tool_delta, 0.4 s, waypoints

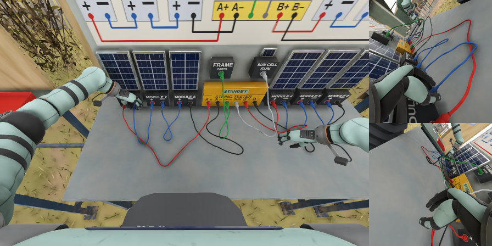R 409 545 278, 6 99 13, -91 0 42, 26, tips 13 20 105, 18 58 105, 3 59 106. L -241 552 476, 0 99 12, -100 0 -1, 19, tips 12 -23 105, 18 -55 106, 4 -55 105. Base. Head 0 54. Camera 632, 0 82 57, 100 0 0

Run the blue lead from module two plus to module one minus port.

R500500500500500500499t500501500i501500500m501500500 L500500500500500500481t501487499i500509499m500507500 B500500500
